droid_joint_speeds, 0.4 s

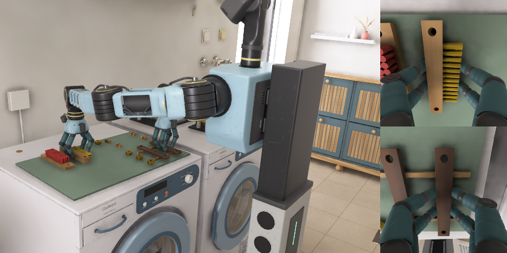R joints 74 28 -87 101 -105 88 -15, 433 -57 877, 0 0 -100, -3 -100 0, 18, tips 19 -16 130, 19 18 131, -19 17 131, -19 -17 131. L joints 79 23 -85 45 -98 83 -70, 622 227 875, 0 0 -100, -4 -100 0, 44, tips 18 29 130, 19 -30 131, -19 -30 131, -19 30 131. Torso joints 698. Base. Camera -493 1015 1420, 57 -76 -30, -79 -61 6

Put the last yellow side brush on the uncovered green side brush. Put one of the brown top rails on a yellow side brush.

[0.24, 0.07, 0.21, 0.13, 0.29, 0.28, 0.02, 0.98, 0.000, 0.000, 0.000, 0.000, 0.000, 0.000, 0.000, 0.000, 0.000, 0.000, 0.000, 0.000, 0.25, 0.14, 0.06, 0.35, 0.06, 0.31, 0.22, 0.74, 0.000, 0.000, 0.000, 0.000, 0.000, 0.000, 0.000, 0.000, 0.000, 0.000, 0.000, 0.000, 0.000, 0.000, 0.000, 0.000]
